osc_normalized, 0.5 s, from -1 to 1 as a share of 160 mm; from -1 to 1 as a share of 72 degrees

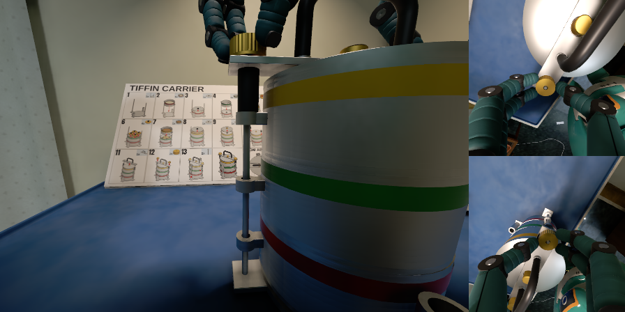R 392 -102 221, 0 1 -100, -67 -75 -1, 22, tips 0 -20 145, 12 20 146, -12 19 146. L 329 55 220, 1 0 -100, -69 -73 -1, 23, tips 0 20 145, 12 -19 146, -12 -20 146. Base. Head 16 11. Camera 190 26 153, 94 28 -18, 28 -96 0

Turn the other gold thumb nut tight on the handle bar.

[-0.003, 0.004, 0.003, -0.002, -0.006, 0.463, 0.96, 0.000, 0.100, -0.050, 0.000, -0.072, -0.031, 0.000, -0.073, -0.032, 0.010, 0.000, 0.005, -0.003, -0.002, 0.456, 0.97, 0.000, -0.124, -0.050, 0.000, 0.088, -0.032, 0.000, 0.091, -0.036, 0.000, 0.000, 0.000, 0.000, 0.000]
